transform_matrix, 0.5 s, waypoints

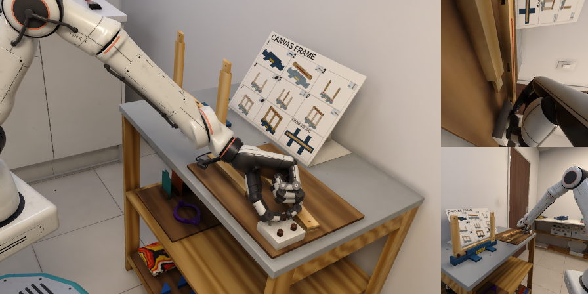R 460 -588 38, -32 -74 -59, 90 -44 6, 0, tips 24 50 154, 26 79 156, 10 61 93, -14 58 83, -30 58 75. Base. Camera -251 -862 671, 70 48 -52, 61 -79 10
matrix: 0.303 0.897 -0.323 0.460 0.509 -0.439 -0.740 -0.588 -0.806 0.059 -0.590 0.038; gripper: 0.000; thumb: 0.024 0.050 0.154; index: 0.026 0.079 0.156; middle: 0.010 0.061 0.093; ring: -0.014 0.058 0.083; little: -0.030 0.058 0.075
base: 0.000 0.000 0.000

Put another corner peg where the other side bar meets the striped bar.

matrix: 0.368 0.876 -0.312 0.467 0.511 -0.470 -0.720 -0.574 -0.777 0.105 -0.620 0.070; thumb: 0.025 0.055 0.152; index: 0.027 0.075 0.154; middle: 0.010 0.064 0.088; ring: -0.014 0.060 0.080; little: -0.030 0.059 0.072
